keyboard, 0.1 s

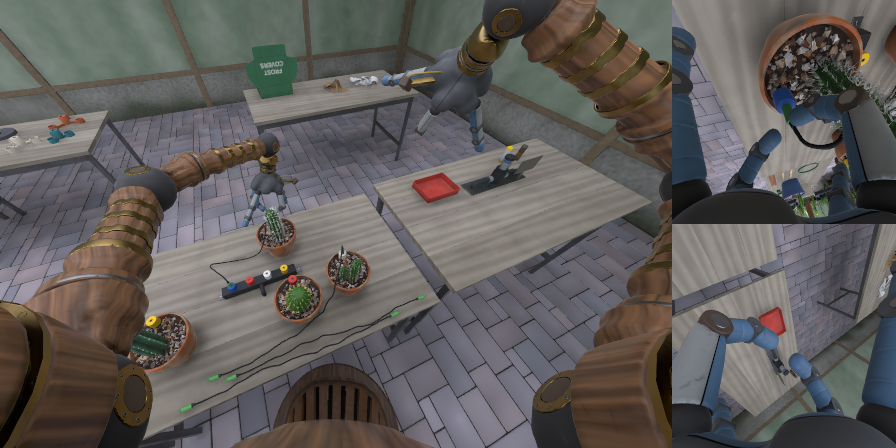R 242 274 579, 0 82 57, 60 -46 65, 25, tips 0 -22 163, 144 0 159, 0 22 163, -144 0 159. L -292 710 644, -16 93 -34, 90 0 -43, 22, tips 0 22 162, 127 0 171, -2 -20 163, -130 0 171. Base. Camera 893, 0 78 63, 100 0 0

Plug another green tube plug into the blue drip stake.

L> z6 thumb 0 -2 1 index 3 0 -3 middle 1 1 0 ring -3 0 -2
